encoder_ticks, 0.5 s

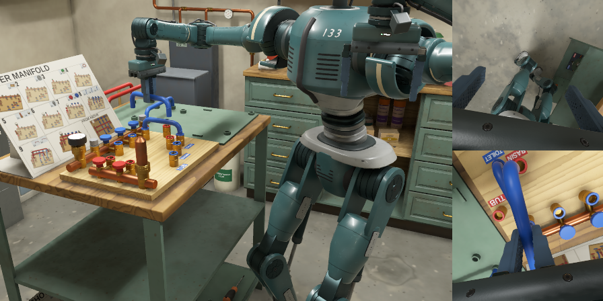R joints 55 81 -45 110 89 -101 -80, 382 -417 1029, 0 1 -100, 96 29 0, 14. L joints 128 78 -87 129 -57 115 -86, 270 309 1186, 0 1 -100, 58 -82 0, 110. Torso joints 431. Base. Camera 968 781 1399, -55 -74 -39, -81 59 0
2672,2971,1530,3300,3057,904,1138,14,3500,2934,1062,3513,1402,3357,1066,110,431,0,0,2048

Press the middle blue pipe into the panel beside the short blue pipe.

2659,2833,1492,3308,2973,910,1112,7,3500,2935,1062,3514,1403,3357,1067,110,431,0,0,2048
